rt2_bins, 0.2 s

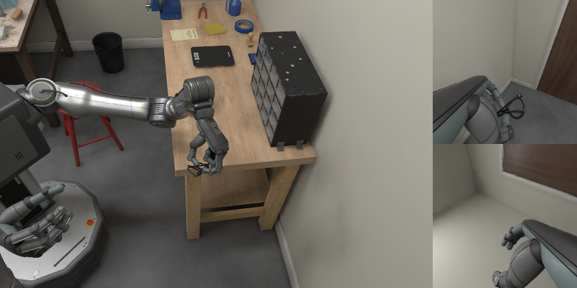R 678 -21 508, 35 88 31, 86 -43 27, 59, tips 18 17 148, 28 94 149, 8 94 149, -12 48 79, -25 46 71. L 745 346 254, -3 -53 -85, -100 -4 6, 6, tips 21 -38 127, 21 -72 129, 8 -53 79, -12 -49 70, -25 -48 64. Camera 1079 -109 1094, -33 53 -78, 81 59 6

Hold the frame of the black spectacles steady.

0 130 125 125 137 126 131 123 128 128 128 128 128 128 128 128 128 128 128 128 128 128 128 129 99 146 119 122 113 249 128 128 128 128 128 128 128 128 128 128 128 128 128 128 128
